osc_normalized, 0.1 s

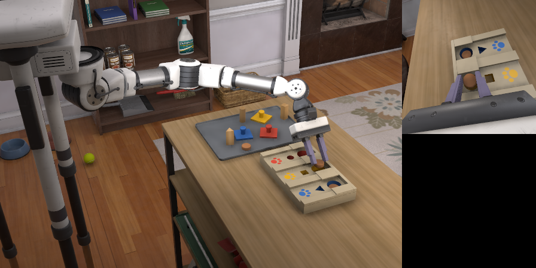R 904 -140 66, 13 -65 -75, -98 -19 0, 29. Base. Camera 374 -1357 966, 12 84 -53, 99 -16 -4

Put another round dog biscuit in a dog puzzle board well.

[0.000, 0.000, -0.031, 0.000, 0.000, 0.000, 0.50, 0.000, 0.000, 0.000]
